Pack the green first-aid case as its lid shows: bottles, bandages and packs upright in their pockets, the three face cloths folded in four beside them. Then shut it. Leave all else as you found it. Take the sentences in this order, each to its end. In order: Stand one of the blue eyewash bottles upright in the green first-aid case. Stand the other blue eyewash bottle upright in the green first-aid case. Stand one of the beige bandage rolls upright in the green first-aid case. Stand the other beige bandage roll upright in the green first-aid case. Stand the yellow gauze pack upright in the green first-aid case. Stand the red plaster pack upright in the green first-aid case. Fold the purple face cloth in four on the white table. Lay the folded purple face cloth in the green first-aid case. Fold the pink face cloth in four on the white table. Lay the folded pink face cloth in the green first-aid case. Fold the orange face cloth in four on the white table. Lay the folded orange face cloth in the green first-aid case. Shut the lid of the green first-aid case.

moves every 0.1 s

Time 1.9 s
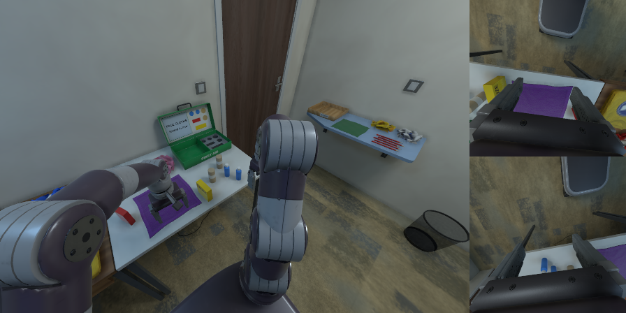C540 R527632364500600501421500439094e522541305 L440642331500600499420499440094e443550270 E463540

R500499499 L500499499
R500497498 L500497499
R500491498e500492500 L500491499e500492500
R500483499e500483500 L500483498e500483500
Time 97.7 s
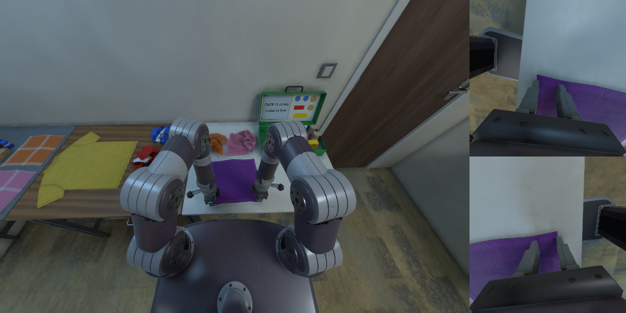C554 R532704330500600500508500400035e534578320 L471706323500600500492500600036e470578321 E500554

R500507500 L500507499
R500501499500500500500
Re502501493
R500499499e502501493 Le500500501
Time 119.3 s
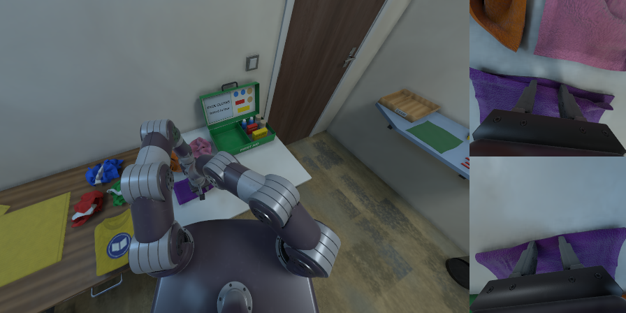C554 R455706339498600504414500449043e492597307 L441708361502600497586500551044e444587332 E500554

R501502499
hold
hold
R501502499500500500496 L501500499500500500496
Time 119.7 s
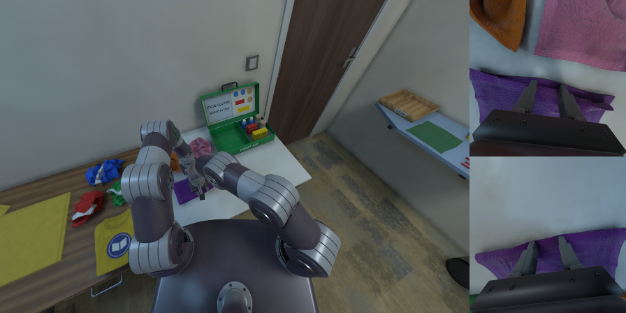C554 R454706339498600504414500449043e491597307 L441708361503600497586500551042e444587332 E500554

hold
R501502499500500500496 L501500499500500500496
R502502499500500500496
R502502499500500500496 L501500499500500500496
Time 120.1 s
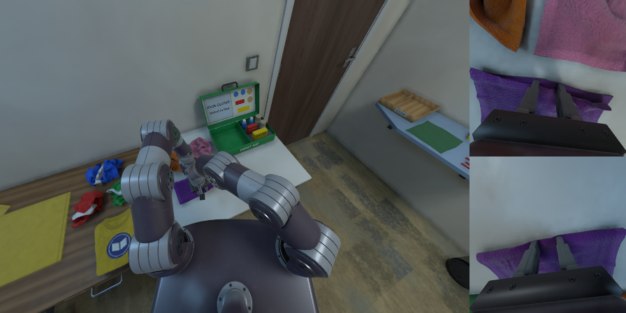C554 R454706339497600504414500449034e492597307 L441708361503600497586500551032e444587332 E500554

R502502499500500500496
R502502499500500500496 L501500499500500500496
R502502499500500500496
R502502498500500500496 L500500499500500500496
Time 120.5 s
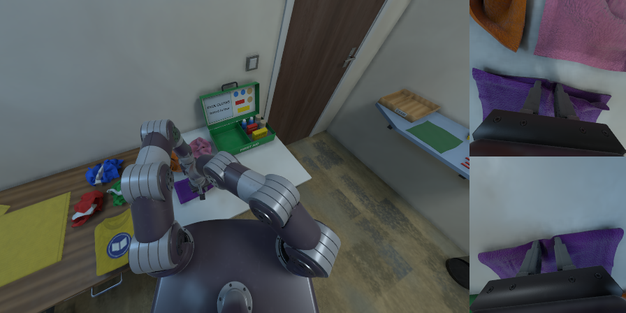C554 R455706339497600504414500449026e492597307 L441708361503600497586500551024e444587332 E500554

R502502498500500499496
R502502499500500499496 L501500499500500501496
R501502499499500500496
R501502499499500500496 L501500499500500500496
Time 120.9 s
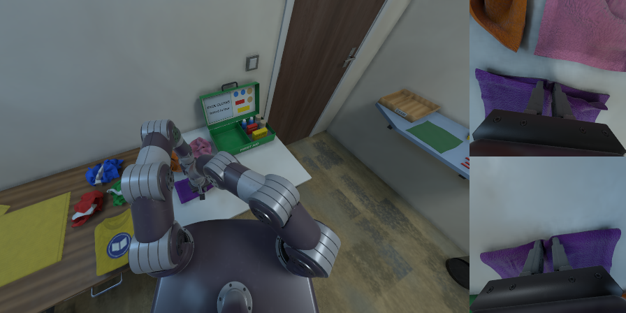C554 R454706339497600504414499449019e492597308 L441708361502600497586500551017e444587332 E500554

R502502499500500500496
R502502498500500500496 L501501499500500500496
R502502498500500499496
R502502499500500499496 L501500499500500500496
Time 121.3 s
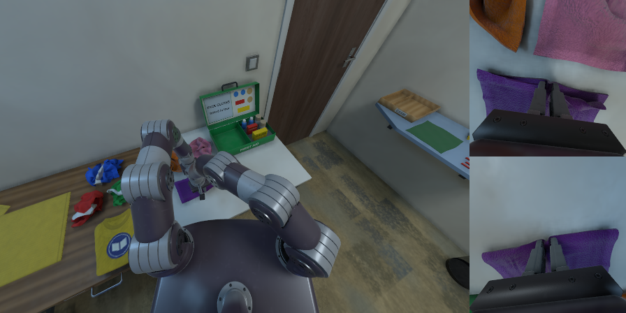C554 R454706339498600504414500449014e492597307 L441708361502600497586500551012e444587332 E500554

R502502499500500500496
L500501499500500500497
R502502498500499500496
hold
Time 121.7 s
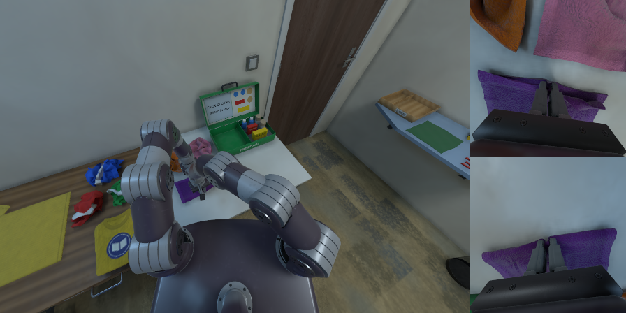C554 R454706339497600504414500448012e492597307 L441708361502600496586500551010e444587332 E500554

R502502498499500499500
L500501499500500500497
R502502498500500499497
hold
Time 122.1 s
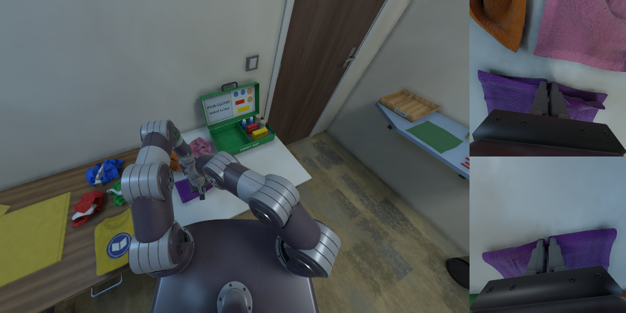C554 R454706339498600504414500449011e492597307 L441708361503600496586500551009e444587332 E500554

R502502498500500500497 L501501499
hold
hold
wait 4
R502496498 L500495499
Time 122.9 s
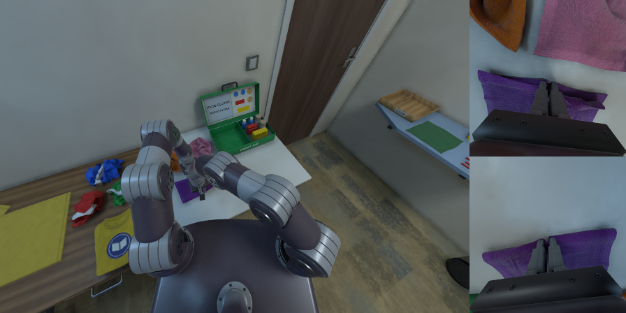C554 R454706339497600505414500449011e492597307 L441708361503600496586500551009e444587332 E500554

R502489498 L500488499
R502485499499500500497 L501485499
R501483499 L501482499
R501479499 L501479499
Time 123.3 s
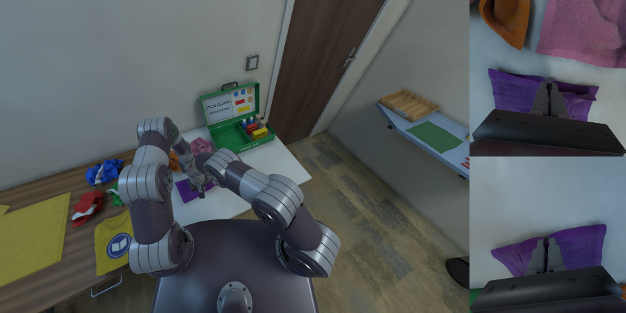C554 R455700339497600504414499449010e493592306 L441702360503600496586500551009e444582330 E500554

R501476498 L501475499
R501474499 L501474499
R501474499 L501474499
R501474500 L501474499
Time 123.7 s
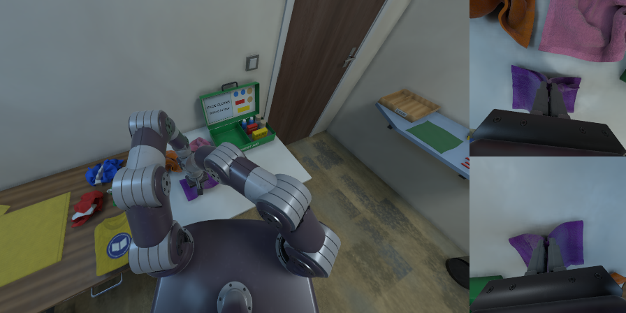C554 R455690338497600504414499449010e495584305 L441691361503600497586500551009e445574326 E500554

R501474499 L501473499
R500474499 L501473499
R500474499 L501474499
R501474500 L500474499
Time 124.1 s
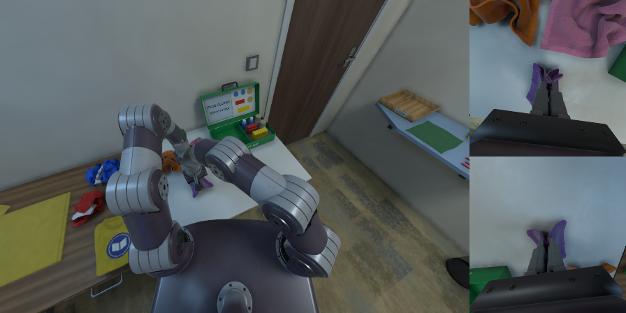C554 R455678338497600504414499449010e497576303 L441680361502600497586500551009e445565322 E500554

R501474499 L500474499
R501474499 L501474499
R501476499 L501476499
R501485499 L501485499
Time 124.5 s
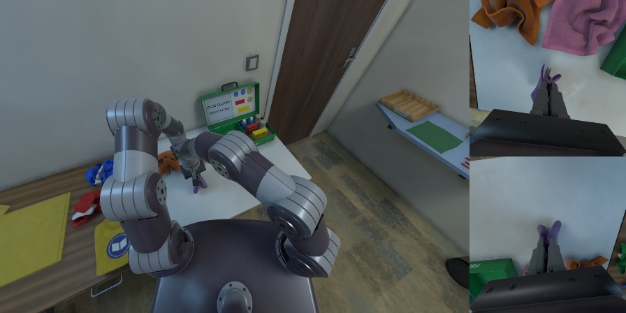C554 R455668338497600504414499449010e500570301 L441669361502600497586500551009e446559317 E500554

L501494499
hold
hold
hold
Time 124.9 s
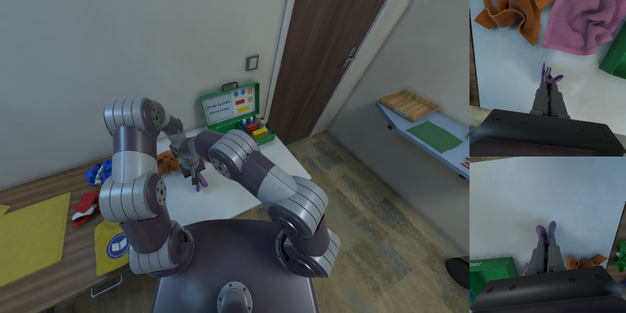C554 R455666338497600503414499449010e500569301 L441668361503600496586500551009e446558316 E500554

hold
hold
hold
hold
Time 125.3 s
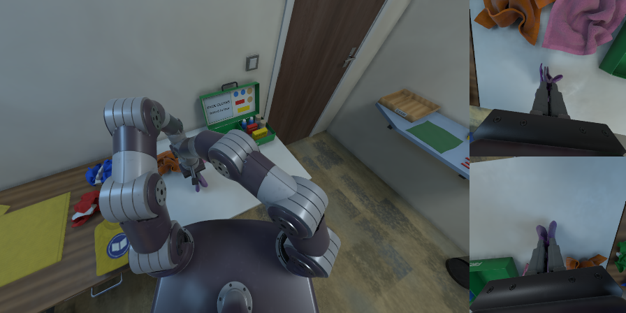C554 R455666338497600503414499449010e500569301 L441668361503600496586500551009e446558316 E500554

hold
hold
hold
hold
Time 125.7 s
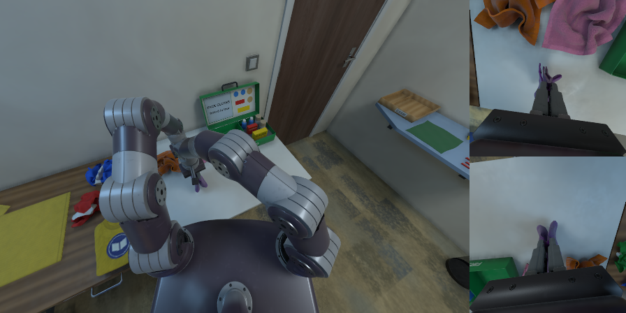C554 R455666338497600503414499449010e500569301 L441668361503600496586500551009e446558316 E500554

hold
hold
hold
hold
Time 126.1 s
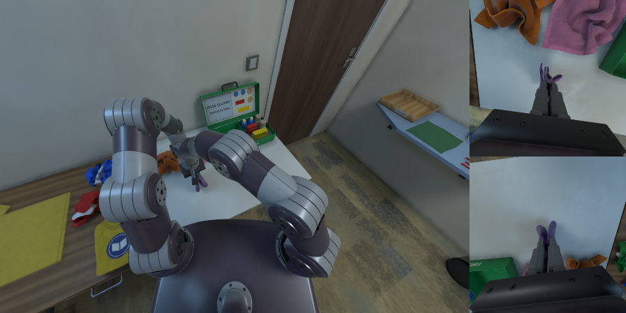C554 R455666338497600503414499449010e500569301 L441668361503600496586500551009e446558316 E500554

hold
R509496504501494499500 L504497501501495500500
R516493509501489498500 L507494503501489499500
R518492511501487498500 L508493503501487499500
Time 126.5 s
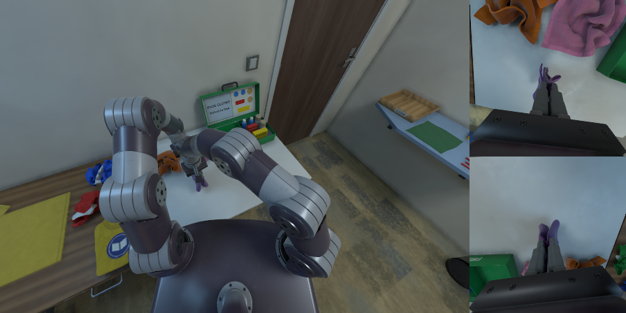C554 R458665341498600504418501442010e502568301 L442667361503600497581499558009e447558316 E500554

R518493512501486498500 L507493503501487499500
R518493511501486498500 L507493502501486498500
R518493512501486499500 L508493502501486498500
R517493512501486499500 L509493502501486499500
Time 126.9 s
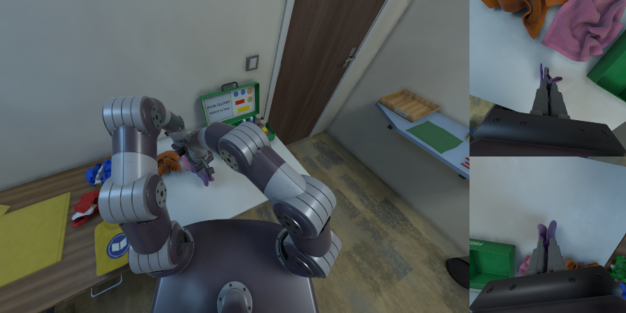C554 R465662346499600505432503426010e506565303 L445664363506600500568496573009e447556315 E500554

R517493512502486499500 L509493502502486499500
R517493512502486499500 L509493502502487499500
R517493512502487498500 L509492501501487499500
R516493513502487498500 L510493501502486499500
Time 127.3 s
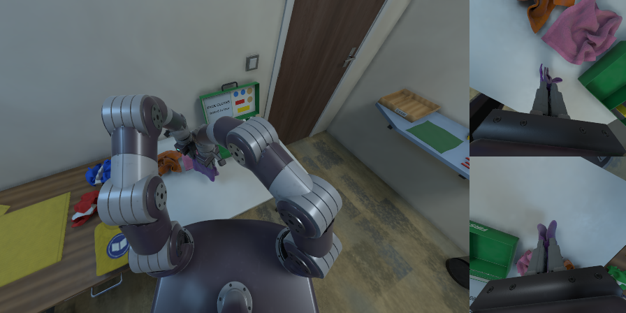C554 R472660352500600508449507414010e510563305 L448661364507600503552494585009e449554313 E500554

R516493514502487499500 L510493502502486499500
R517494515502487499500 L511494504502487498500
R518495516502487499500 L513494505502488498500
R518496518503488499500 L515495507503488499500
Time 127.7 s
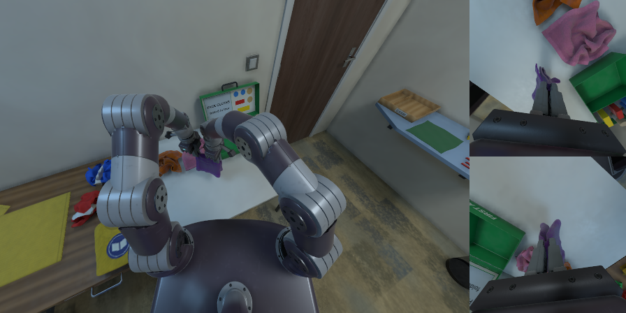C554 R479658359499599510467510406010e514562307 L453659366508599508533490594009e451553312 E500554

R519496519504488499500 L516496509504488499500
R519496521504488499500 L516496509504488499500
R519496521504489499500 L517496509504489499500
R519496521504489499500 L517496510504489499500
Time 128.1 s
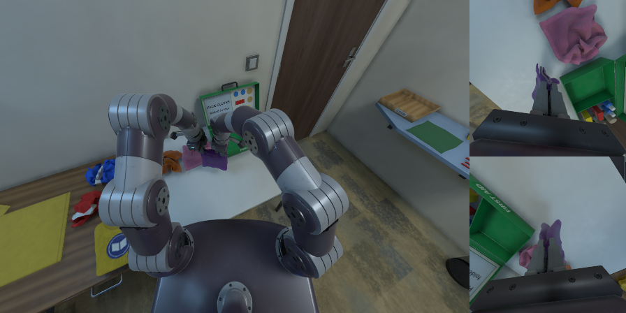C554 R487656368498599515484515402010e518562310 L460658370507599515516485597008e455553311 E500554

R518496521505488499500 L517496510504488499500
R518497521505488499500 L518496510504488499500
R518496521504489500497 L518496510504489500500
R518496521504489500500 L518496510504489500500
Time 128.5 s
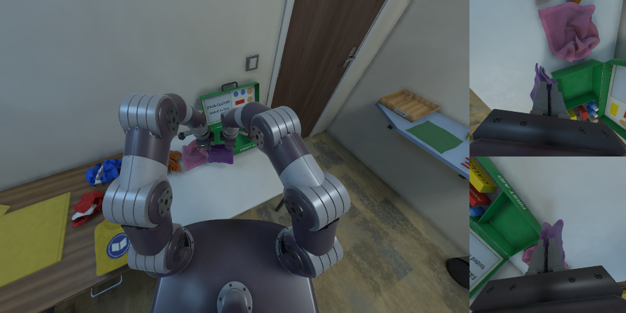C554 R495655378495598521502521402008e523562313 L467657375504598521499479598008e459553312 E500554

R518497521504488500500 L518496509504488500500
R517497521504488500500 L518496509504488500500
R516496519504489500500 L517497509504489500500
R510497511503494500500 L511498505503493500500
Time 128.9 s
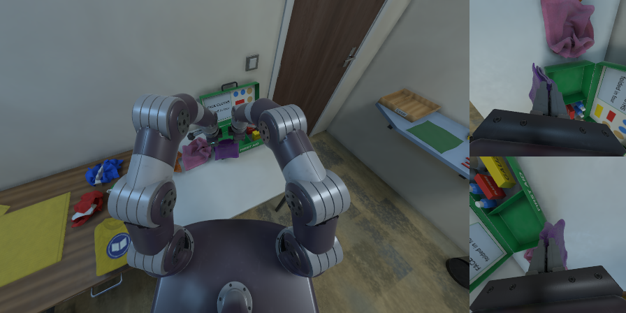C555 R502654387491596525518526405008e527564317 L475656380499596527482473595008e464554312 E500554

R504499503502498500500
R500499499 L499498498500500500497
L498499498500500500500
hold
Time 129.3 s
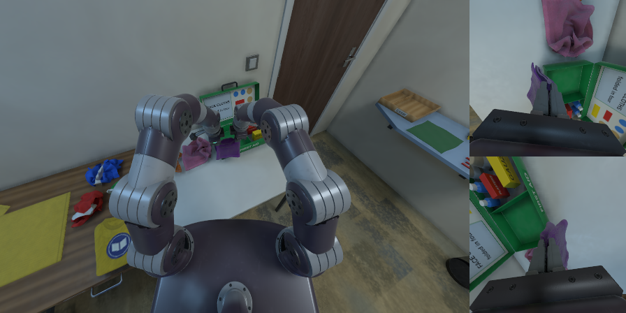C554 R503654388490596526520528406008e528564317 L476655380499596528481472594008e465554312 E500554

hold
hold
hold
hold
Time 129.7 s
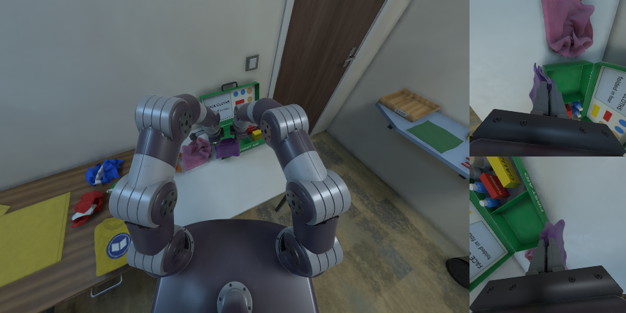C555 R503654388490596526520528406008e528564317 L476656380499596528481472594008e465554312 E500554

hold
L500499499 B502498502
B509492507
B519483515
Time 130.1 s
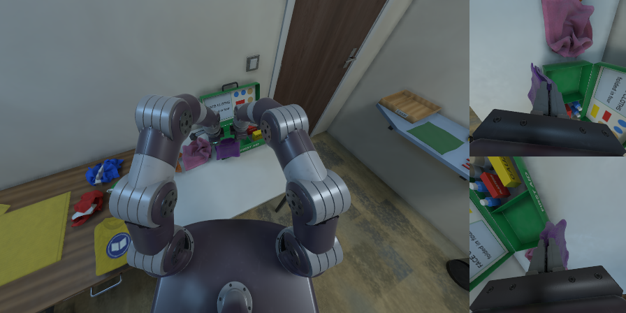C554 R503653389491596526520528406008e529564318 L476655381499596528481472594008e466555314 E500554

B529475522
B537468528
B543463533
B546461535
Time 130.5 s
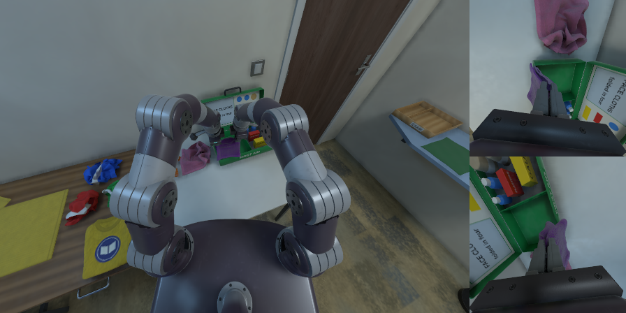C554 R503654389490596526519528406008e528564317 L476656381499596528481472594007e465555313 E500554

B547460536
B545462535
B542465532
B536470528
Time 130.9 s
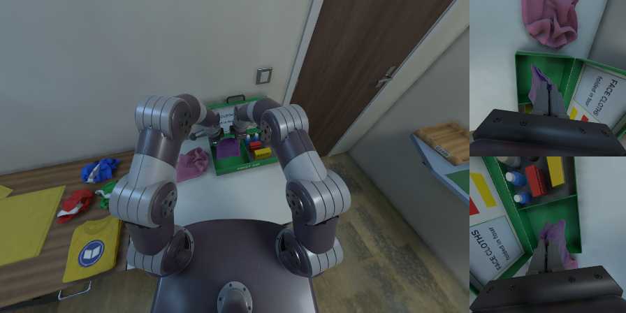C555 R503654388490596526519528406008e527564316 L475656380499596528481472594007e464554312 E500554

B528476522
B518484514
B508493506
hold
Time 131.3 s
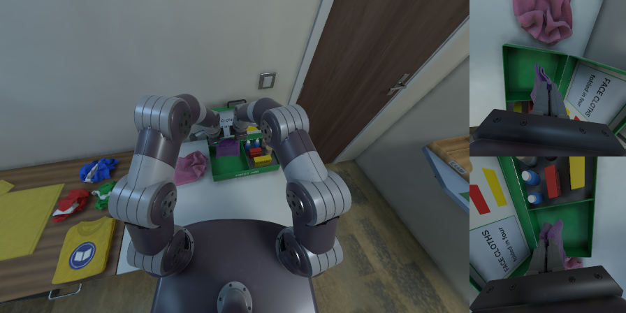C555 R502654387490596526519527406008e527563315 L475656379498596528481472594007e463554310 E500554

hold
hold
hold
hold
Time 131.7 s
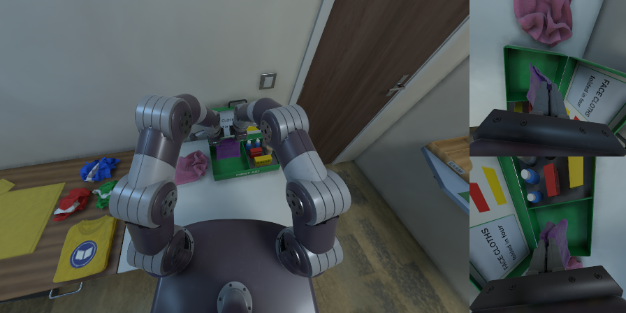C554 R503654389490596526520528406008e528564317 L476656381499596528481472594007e465555312 E500554

hold
hold
hold
hold
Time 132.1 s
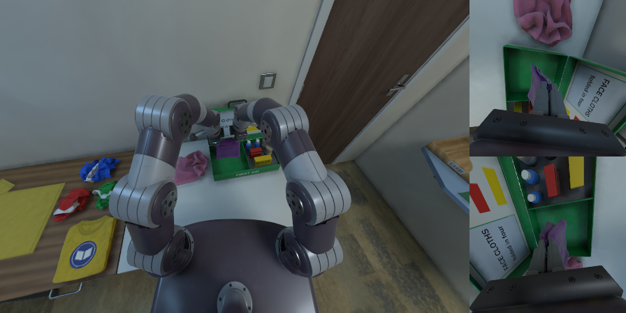C554 R503654388490596526519528406008e528564317 L476655380499596528481472594007e465554312 E500554

hold
hold
hold
hold
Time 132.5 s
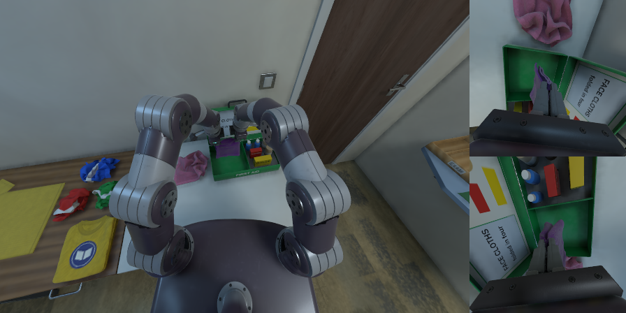C555 R503654388490596526519528406008e528564317 L476656380499596528481472594007e465555312 E500554

hold
hold
hold
hold
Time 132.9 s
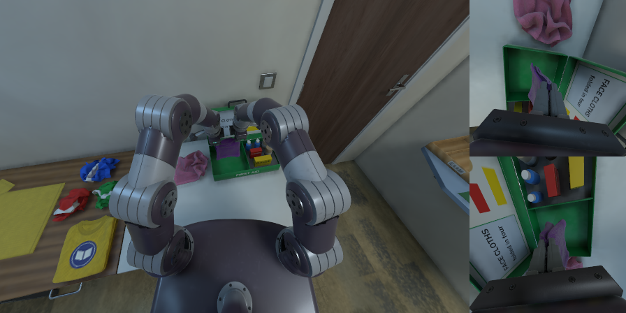C555 R503654388490596526519528406008e528564317 L476656380499596528481472594007e465555312 E500554

hold
hold
hold
hold
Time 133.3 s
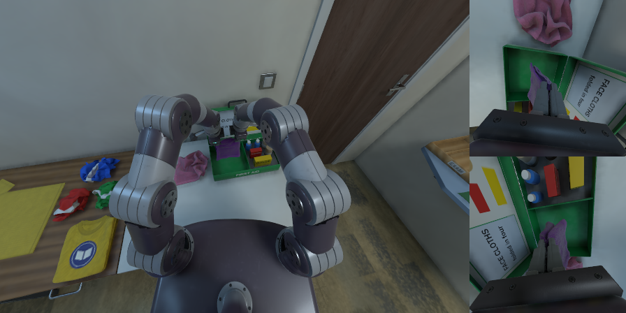C554 R503654388490596526519528406008e528564317 L476656380499596528481472594007e465555312 E500554

hold
hold
hold
hold
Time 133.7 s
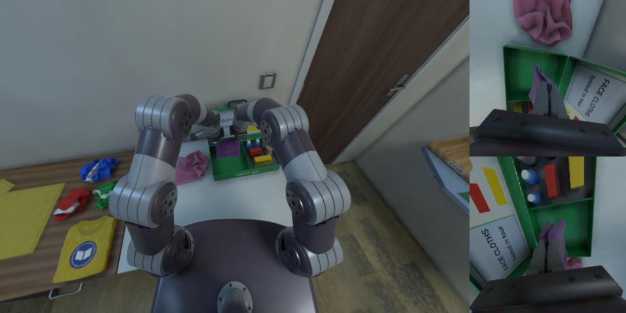C555 R503654388490596526519528406008e528564317 L476656380499596528481472594007e465555312 E500554

hold
hold
hold
hold
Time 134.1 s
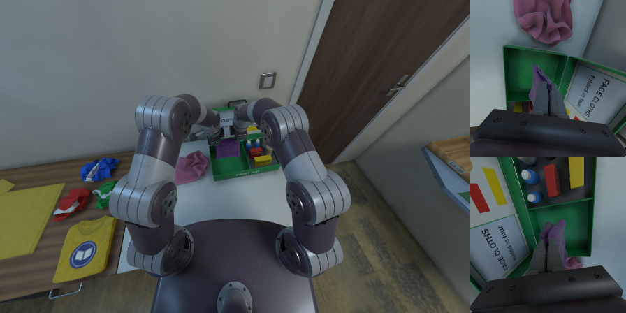C555 R503654388490596526519528406008e528564317 L476656380499596528481472594007e465555312 E500554

hold
hold
hold
hold
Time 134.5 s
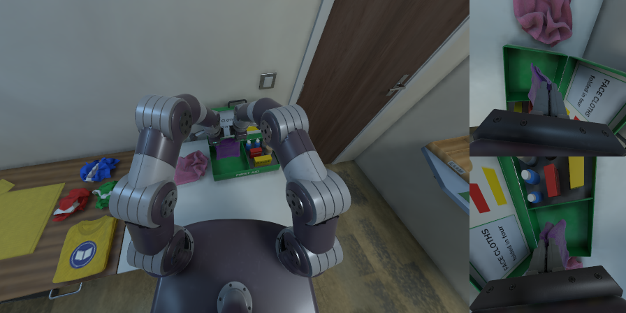C555 R503654388490596526519528406008e528564317 L476656380499596528481472594007e465555312 E500554

hold
hold
R499507510502499500500 L498506510502499500500
R497515521504499501500 L497514521504499501500
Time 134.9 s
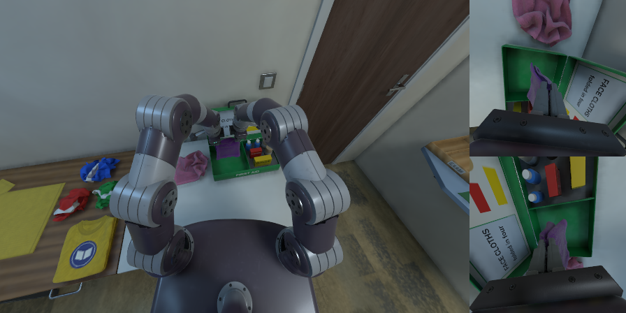C554 R503655391490596527520529406008e528565319 L475656383499596529481471594007e465556314 E500554

R497519526504499501500 L496518527504499501500
R497518526504500501500 L496517527504499501500
R497517523505500501500 L496516524505500501500
R498516520505500500500 L497515520505500501500
